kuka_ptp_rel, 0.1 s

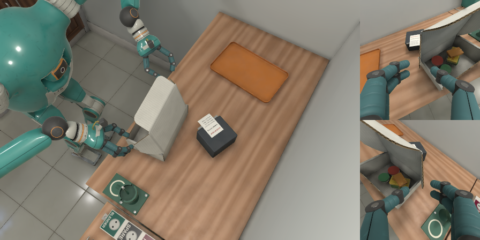R joints 107 91 -67 127 -111 49 -59, 571 -174 999, 69 36 -63, 61 -76 22, 41, tips 0 -30 145, 12 28 147, -12 28 146. L joints 142 84 -107 128 -122 43 -35, 573 138 1000, 72 -34 -61, -55 -81 -20, 41, tips 0 30 145, 12 -29 147, -12 -28 147. Torso joints 375. Base. Camera 889 -422 1904, -18 39 -90, 92 40 -1

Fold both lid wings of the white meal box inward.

R: PTP_REL {A1 -0.45, A2 -1.17, A3 -0.41, A4 -1.22, A5 -0.73, A6 -0.34, A7 -0.15}
R: GRIP(19.1)
L: PTP_REL {A1 -1.24, A2 -0.96, A3 0.45, A4 -1.79, A5 1.36, A6 -0.99, A7 -2.03}
L: GRIP(18.5)
SET_torso({t1 1.5})
